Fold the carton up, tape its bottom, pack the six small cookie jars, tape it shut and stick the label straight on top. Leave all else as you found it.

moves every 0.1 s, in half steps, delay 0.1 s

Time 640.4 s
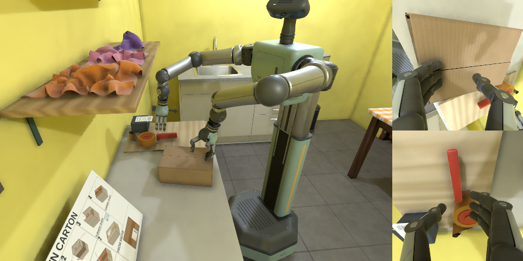C531 R436670554486599499508500400045t500468645i523531647m500531647r477531646e491580609 L498665476466594505407466514060t500539645i523462646m500462646r477462646e553561414

hold
Li500491501
hold
Lm500500501
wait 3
R500526500500496500500
R496552499500494500500
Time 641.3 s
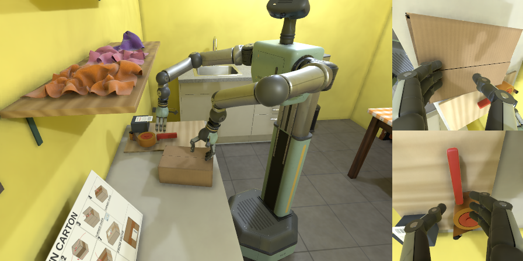C531 R436671555486599499508500400045t500468645i523531647m500531647r477531646e492580609 L498665476466594506407466514060t500539645i523462646m500462647r477462647e554561414

R497554497
R499540497499496502500t500502500i500497500m500498500r500499500
R502534501t500504500i500495500m500495500r500495500 Li500492501m500499500r500499500
R502528501t500509498i500495499m500496499r500496499
R501516498t500502500i500498500m500499500r500499500
